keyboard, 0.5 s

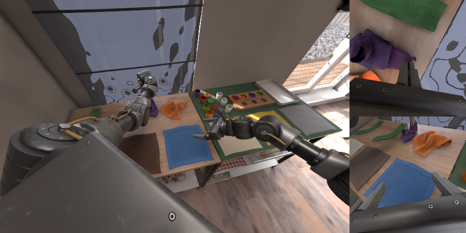R 137 531 384, -65 62 44, 56 0 83, 110. L -191 621 712, -4 99 14, -33 -15 93, 3. Base. Head 34 49. Camera 1390, 0 75 66, 100 0 0

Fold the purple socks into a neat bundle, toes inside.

L> d8 r21 s22 i7 e1 j2 x3
